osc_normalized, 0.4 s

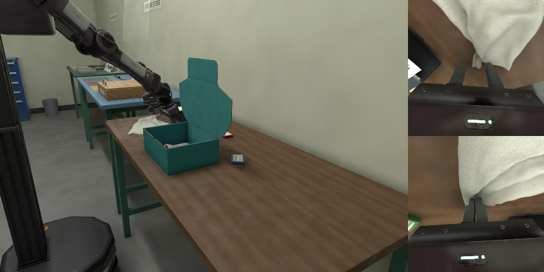R 622 -85 18, 31 0 -95, 0 100 0, 2. L 613 159 37, 21 0 -98, -75 64 -16, 39. Base. Camera 91 -1359 446, 45 83 -33, 88 -48 0

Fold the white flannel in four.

[0.000, 0.000, 0.000, 0.000, 0.000, 0.000, 1.00, 0.008, 0.022, 0.179, -0.003, 0.001, -0.015, 0.19, 0.000, 0.000, 0.000]
